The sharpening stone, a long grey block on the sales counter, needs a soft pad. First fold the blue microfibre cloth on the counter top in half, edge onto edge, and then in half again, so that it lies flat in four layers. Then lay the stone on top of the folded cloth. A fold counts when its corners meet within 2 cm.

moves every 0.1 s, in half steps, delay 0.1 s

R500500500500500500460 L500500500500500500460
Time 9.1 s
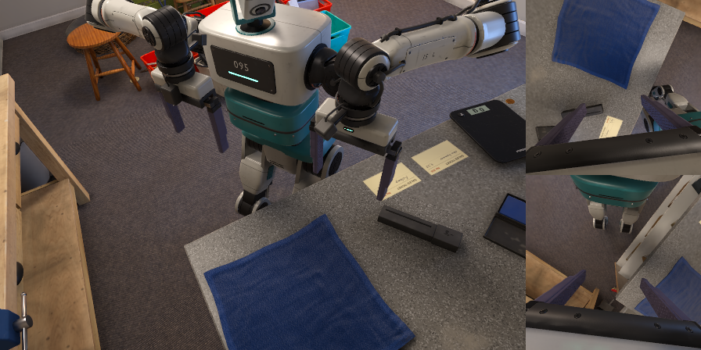C549 R446641402500600500581500442128e397586458 L525645365500600500419500558128e589591402

R499504489501508496460 L498504501500498500460
R499512473503522490460 L495510503500496500460
R498516460502530484500 L491512502500494500500
R499516456502532484460 L491512502500494500460
R499516458502532484460 L491512504500494500460
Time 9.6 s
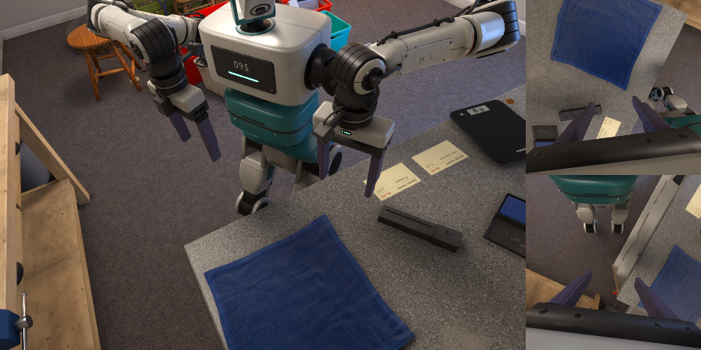C549 R445644395509600501570494429089e397588456 L524647365500600500417500555088e588590402

R501516459502530484460 L493514504500494500460
R499516458502530484467 L493514504500494500472
R499516458502532484500 L491512502500494500500
R499514456500532484500 L491512502500494500500
R497514456500532484500 L493514504500494500500
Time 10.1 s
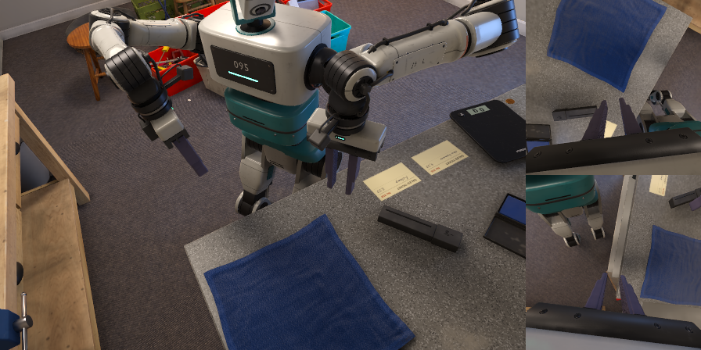C549 R445648384524597499544488411028e396595451 L521651366501600500414501550028e587589402

R497516458502532484500 L493514504499494502500
R499514456502530484500 L493512502499494502500
R499514456502530486500 L493510502500494500500
R497514456502532486500 L493512502500496500500
R497514456502532484500 L493512502500494500500
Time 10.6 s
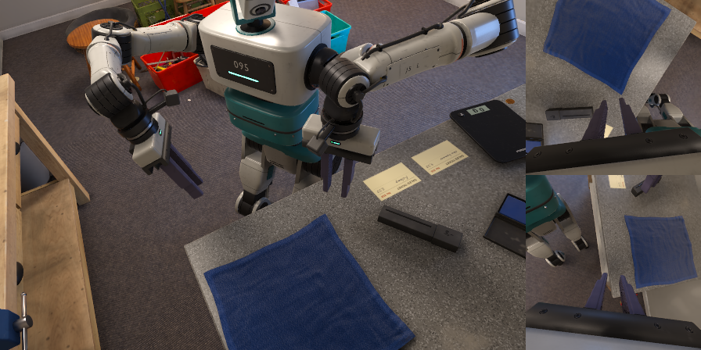C549 R445652372537593492513486402028e396601448 L519655367500600500411500545028e586589401

R497514456502532484500e500516494 L493512502502494501500
R497514456502532484500e502512494 L493512502502494501500
R497514456500530484500e501516490 L495512503500494500500
R497514456500530484500e498522493 L495510503500494500500
R497514458502532484500 L495510503500494500500
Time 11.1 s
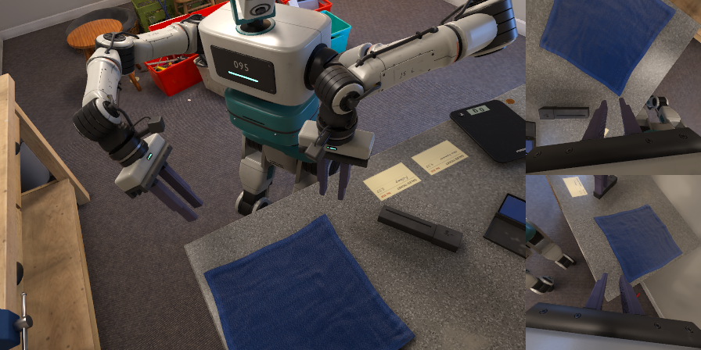C549 R444656359547586481481489403028e396607445 L518658368500600500408500540028e585588400

R498512462502532484500 L495510503500494500500
R498510468502532484500 L496510501500494500500
R498508475502532484500 L496510501499494502500
R500510477502530484500 L495510503499494502500
R500522467501524488500 L493522504500496500500
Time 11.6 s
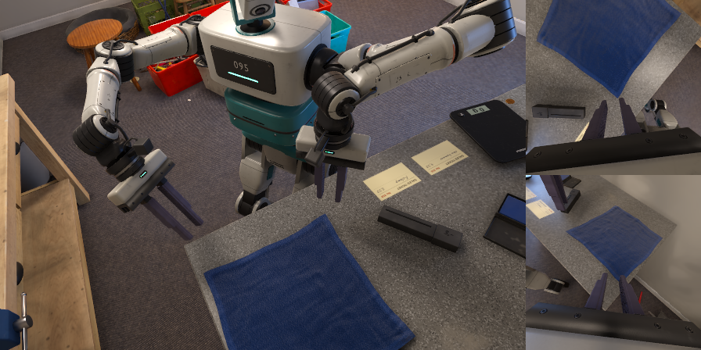C549 R443660350552579468451497413028e394611445 L516661368500600500406500534028e584588400

R502540453500514494500 L486542505
R506550454501506498500 L487552503
R510550470500502500500 L493552502
R508534486 L497536503
R503514497
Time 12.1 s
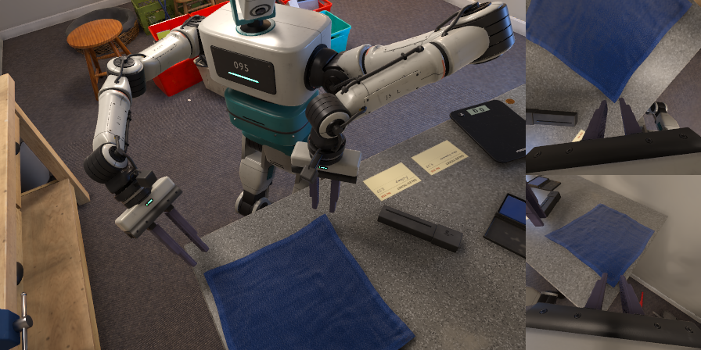C549 R445671340553577464443501418028e400619440 L514673369500600500406500533028e582589396

L500502500
R500500500
hold
R505512497 L500512500
R510532492 L500530500
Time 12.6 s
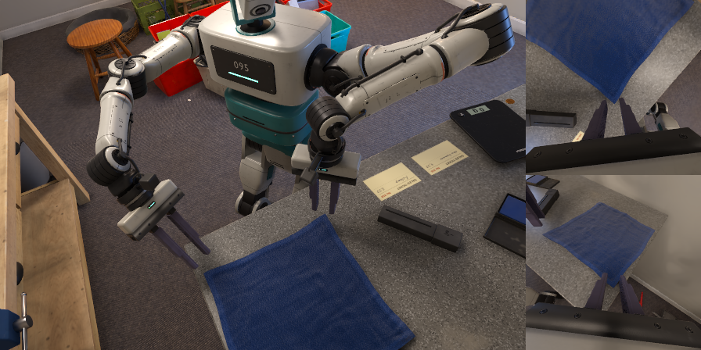C549 R445672340552577463442500418028e400620440 L514673369500600500406500533028e582589396

R515546490501500502500 L501544498
R517550490 L499550498
R515544491 L500546500
R512538493 L500536500
R507524496 L500524500
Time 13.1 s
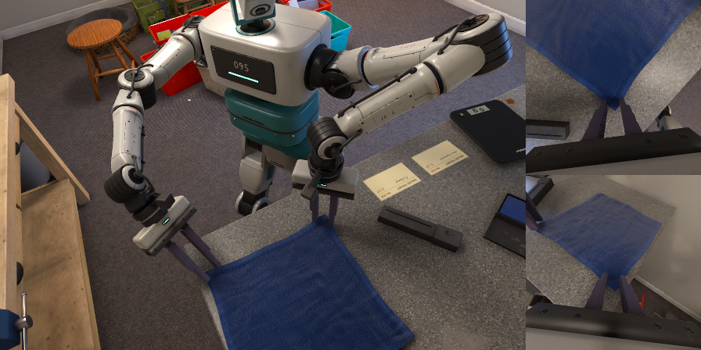C549 R449684338552577464442500418028e404627437 L514686369500600500406500533028e581592392

hold
hold
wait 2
R501502498
L500502500
R502502499 L500504500
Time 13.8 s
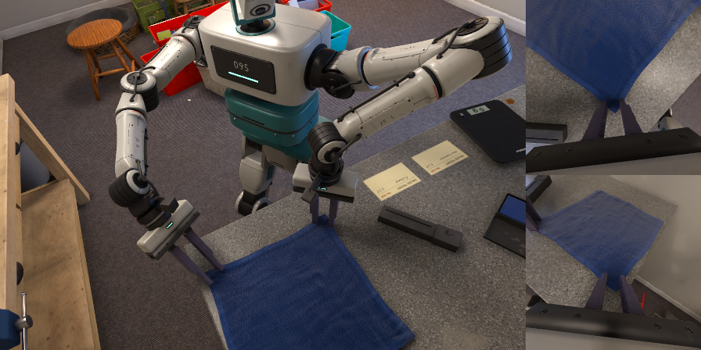C549 R450686337552578463442500418028e406628436 L514688369500600500406500533028e580592391

R502504499 L500504500
hold
R501504498502500501490 L500504500500500500490
R502506499502500501490 L500504500500500500490
R502506499500500500490 L500504500500500500490
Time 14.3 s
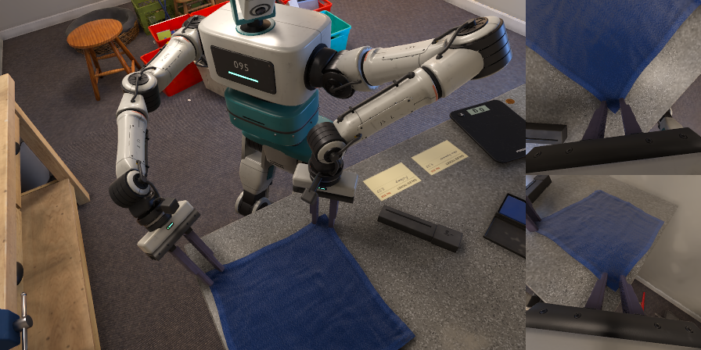C549 R450686337552578464442500418028e407629436 L514688369500600500406500533028e580593390

hold
hold
R502506499500500500491 L501504498502500501491
R502506499500500500491 L501504498502500501491
R501508498501500502491 L502504499501500498495
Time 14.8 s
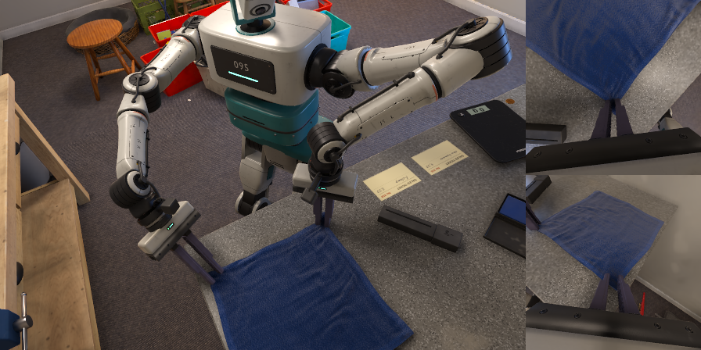C549 R450686337552577463442500418018e407629436 L513688369499600500406499533010e580593390

R500508500501500502495 L502504501501500498495
R500508500502500501495 L502506501500500500495
hold
hold
hold
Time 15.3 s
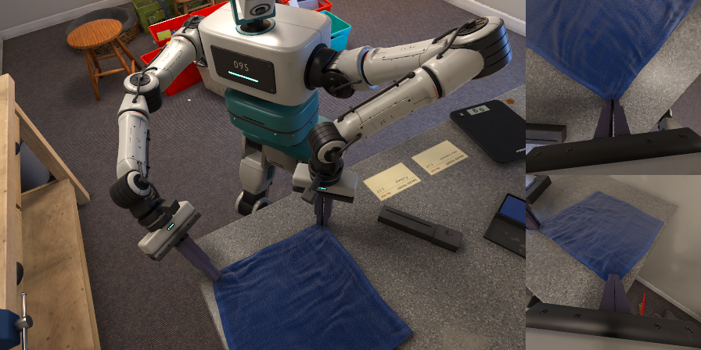C549 R451686337552577464442500418000e407629436 L513688369499600499406499533005e580593391

R502510499 L502506499501500498490
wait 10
R502512499
hold
R500510500
hold
R501512498
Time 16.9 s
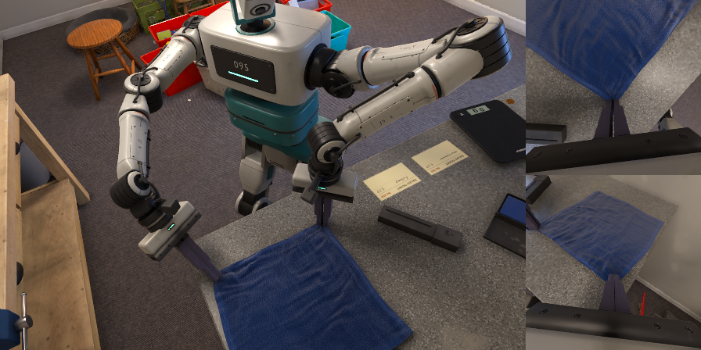C549 R451686337552577464442500418000e408629435 L513688369499600499406500533004e580593390

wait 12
L502508501
R500510500
L502506499
R501512498
hold
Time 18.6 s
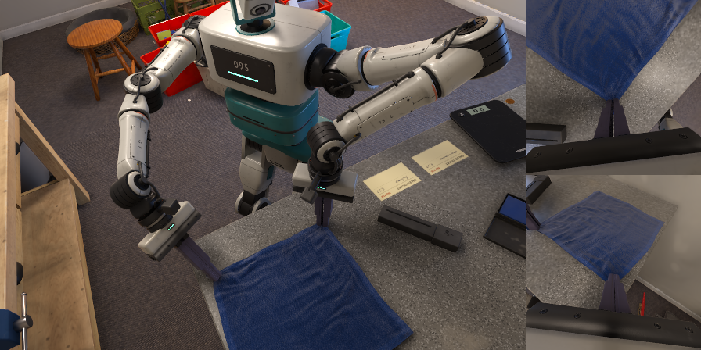C549 R451686337552577464442500418000e408629435 L513688369500600499406500533004e580592390

hold
hold
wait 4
R502498499
R505486497499500502535
R507476496
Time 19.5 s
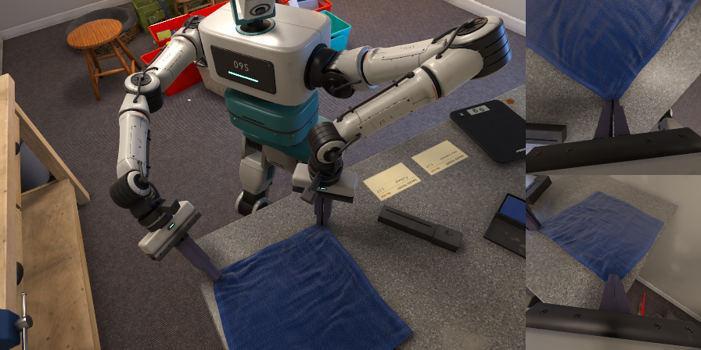C549 R451686337552578464442500418000e408629435 L513688369500600499406500533004e580593390

R505472497
R504482499
hold
hold
hold
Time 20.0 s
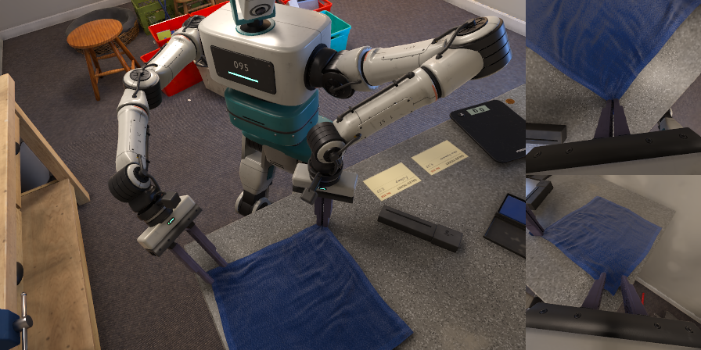C549 R452681336551578463442500418035e408626435 L513688369500600499406500533004e580592390

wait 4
R499502498
hold
R502502499
hold
hold
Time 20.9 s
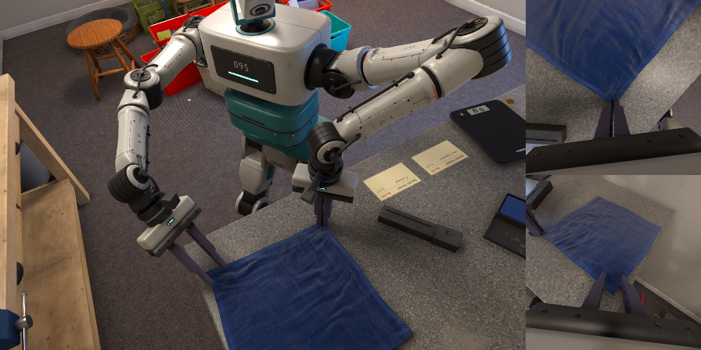C549 R452681336551578463442500418035e409626435 L513688369500600499406500533004e580592390

R505514503
R511526507
R509528504
R506524502
R504514499
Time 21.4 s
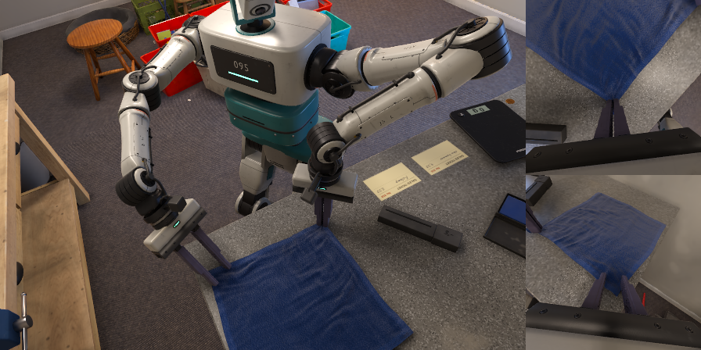C549 R454685337551578463442500418035e407628436 L513688369500600499406500533004e580592390

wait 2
R502508499
hold
R504510499
hold
R504510499502500501500
hold
R504510501502500501490
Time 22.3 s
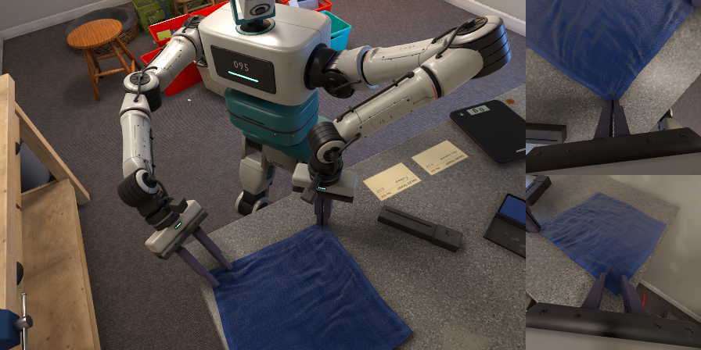C549 R454686337551577463442500419035e407629436 L513688369500600499406500533004e580592390

R502510501502500501490
R502510499502498501490
hold
R502512501499500502490
R502512501499500502490
R502512501502500501490
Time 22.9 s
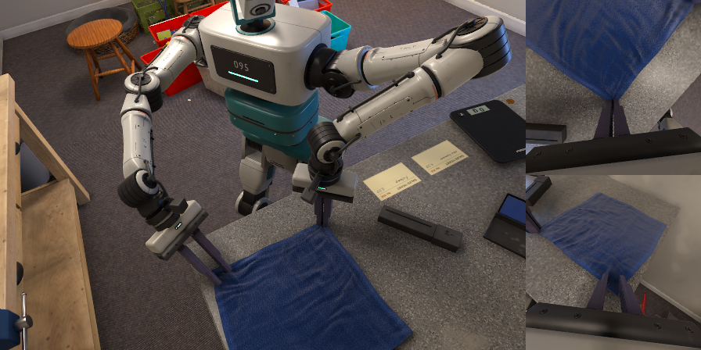C549 R454686337551577463442499419025e407629436 L513688369500600499406500533004e580592390

hold
R500512500502500501492
R501512498501500502492
R501512498501500502493
hold
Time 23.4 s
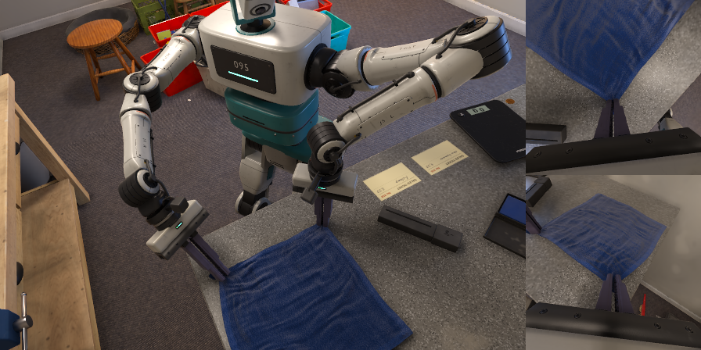C549 R455686337552577463442500419006e407629436 L513688369499600499406500533004e580592390

hold
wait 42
R500502500 L501496498
R500492500 L499486498
R500480500502500501495 L499478498
R502468501 L498470499
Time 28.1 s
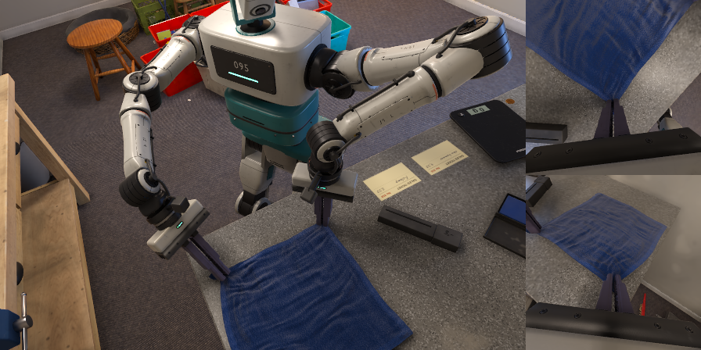C549 R455686337551578463442500419006e407628436 L513687369500600500406500533004e580592391

R500466500 L500466500
R500468500 L500468500
R500480500 L500480500
R500492500
hold
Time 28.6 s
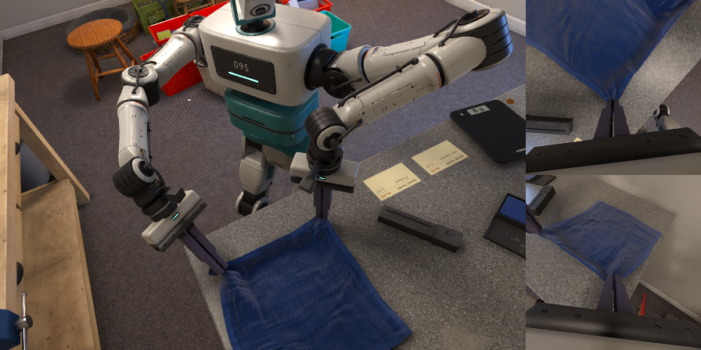C549 R455678337551578464442500419003e408624436 L513679369500600499406500533004e581590393

hold
hold
hold
R496484509499500502500 L497482512
R490464522 L492462523
R485442533501498504500 L487440532
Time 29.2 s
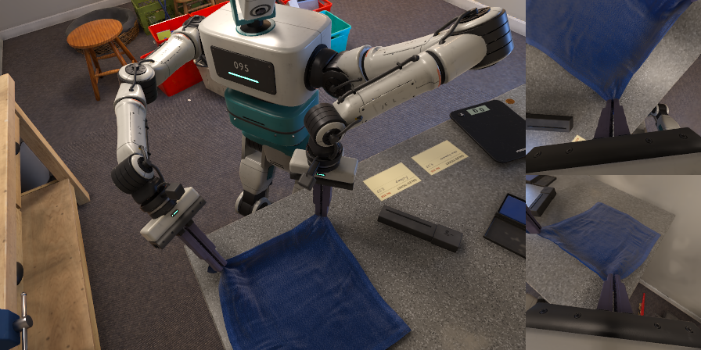C549 R455675338551578463442500419003e407622436 L512676370500600499406500533004e581590394

R483428541503498505500 L485426540
R483418547505498505500 L484418545502498501500
R480412551505498505500 L483414549
R480410551505498505500 L483410549
R480412551505498505500 L481410549e487470526
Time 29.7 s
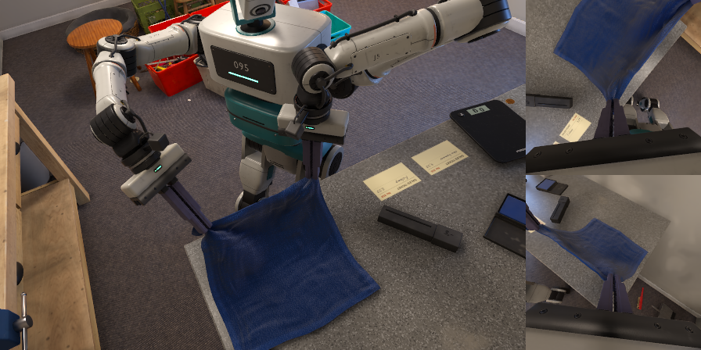C549 R450653351547581466442499418003e397608444 L508654382499600499405500532004e581582402

R480412551505498505500 L481412549502500499500e486478513
R480412551504498507500 L483412549e485484502
R480412551504500507500 L483412549e481480508
R480412551505500505500 L481412549502498501500e475478508
R478410550505498505500 L481410549e471480501
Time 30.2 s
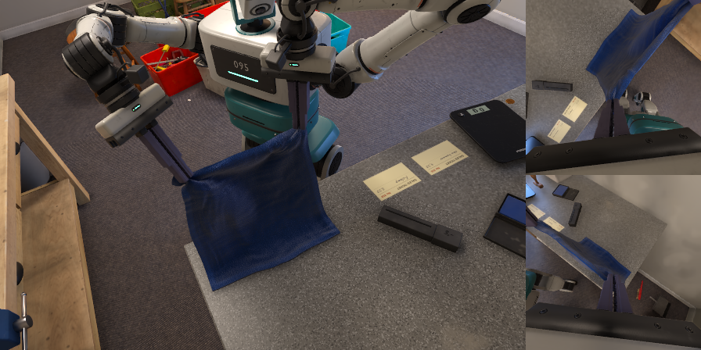C549 R445629365542585469443499418003e394593454 L503628396500600499405500532004e577575407

R479412548505498505500 L481412547e467478500
R480420551504498507500 L481420547e465476501
R481436549506498510500 L484436545e466482497
R485492531507500512500 L488492530e484500481
R495550511511500513500 L495550511e504516476
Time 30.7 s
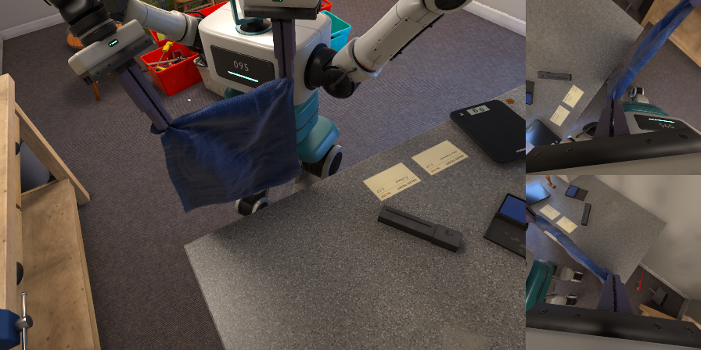C549 R439608378537589473444498417003e397582461 L498608409500600499405500531004e568569408

R502576494511500513500 L502574492502498501500e518524478
R508572484508500510500 L509572482e523528477
R519554460493500504500 L521556460e526534472
R531538436480502497500 L533540436e533540476
R540526420475504493500 L542528420
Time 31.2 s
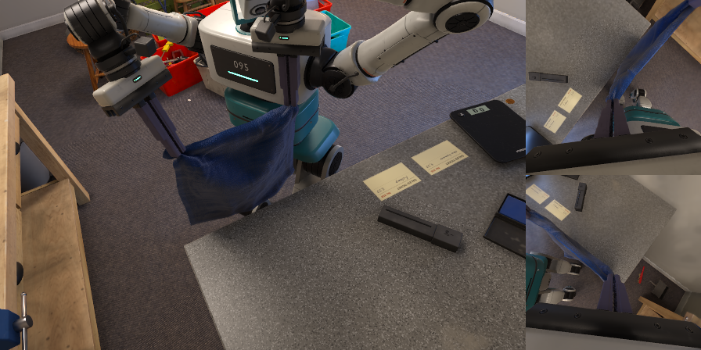C549 R442625373530592475444495417003e398585458 L500625403499600500405499531004e572576401

R544520410473504493500e517516475 L546520413
R545516407471502492500e519518474 L547518409
R545516408472502490500e518526472 L547518409
R545516408470504490500 L547518409e520538489
R545516408469504492500 L547518409e517518505
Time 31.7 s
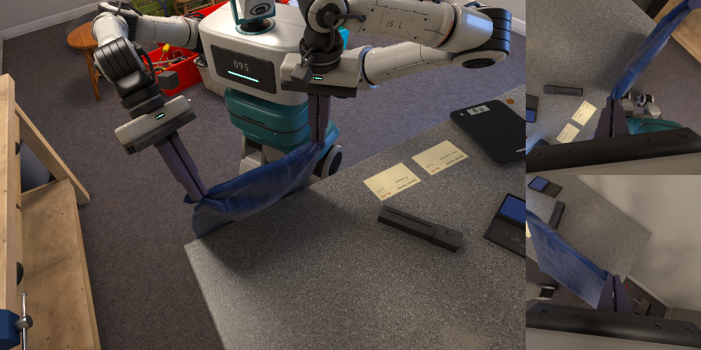C549 R455632349536581453440481422003e403591450 L513630379499600501405499531004e581589394

R542516410469504492500 L546520411e513504512
R539520415472504490500 L545524415e510496515
R530538435481504495500 L534542434e510504509
R517558459489502501500 L521562458e514522495
R508572479497502505500 L511576480
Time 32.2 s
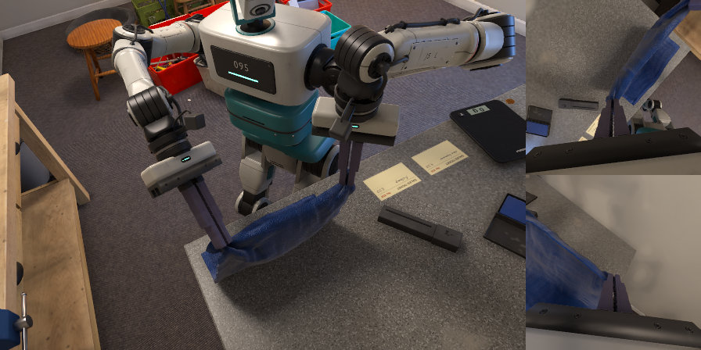C549 R465640328539566436437469429003e410601441 L523639358499600501405499531004e585593395

R502578494503502505500 L503580495
R498570499503502505500 L500570500
R498554501501502504500 L500554500
R498528499 L502530501
hold
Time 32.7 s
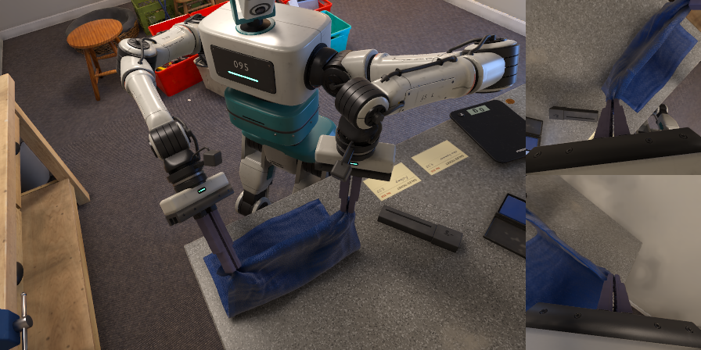C549 R466658327536568436437467429003e411608438 L524657357499600500405499531004e589603392

hold
hold
R500500500
hold
hold
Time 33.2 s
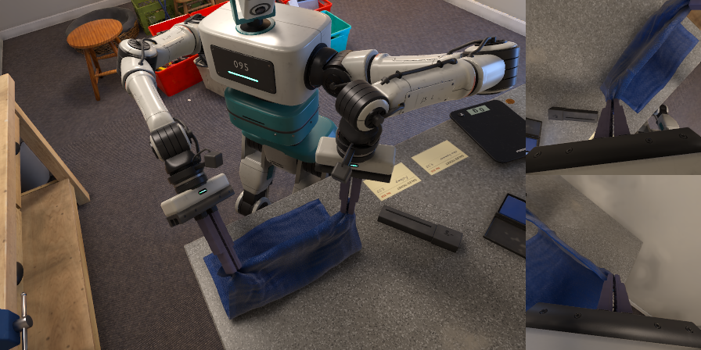C549 R466658327536569436437467429003e411608438 L524658357499600500405499531004e589604392

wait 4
R484504514509500506500 L487502517
R469510531520500511500 L474506535
R465522540526500513500 L470522544
R467538545527498513500 L473540547
R474550545527498509500 L478550546
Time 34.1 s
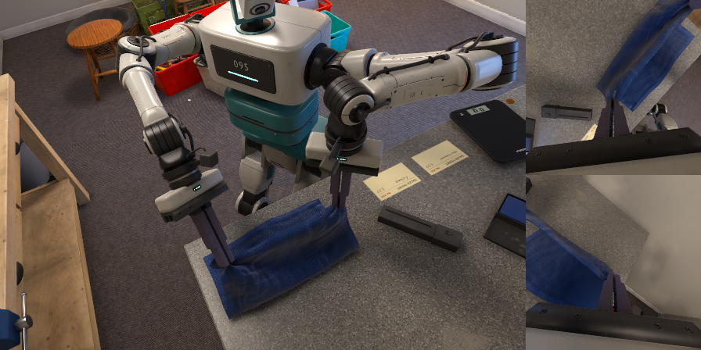C549 R461661332531578446439472426003e411607438 L519660363500600500405500531004e588602392

R477552541526498505500 L478552544
R478552538525496500500 L481554540
R481552534524494494500 L485552533
R487550527525494492500 L487548527
R488542522520496493500 L490542522
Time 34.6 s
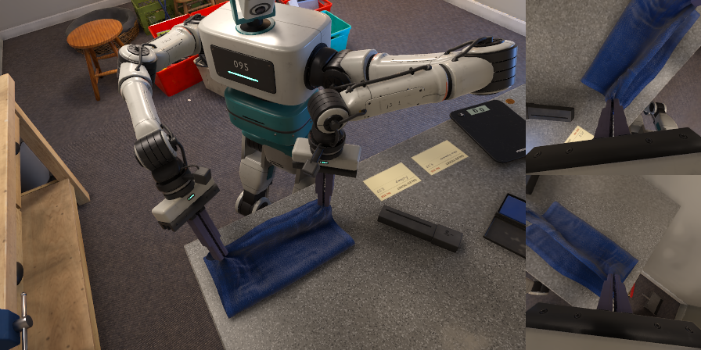C549 R455674343532589467443490419003e410612437 L514674374500600500405500531004e587603391

R492536514511498497500 L494538515
R494530509 L495534511e494508490
R495526505 L498530506e496508493
R497524503502500501500 L499526504e496508493
R499514502 L501516502
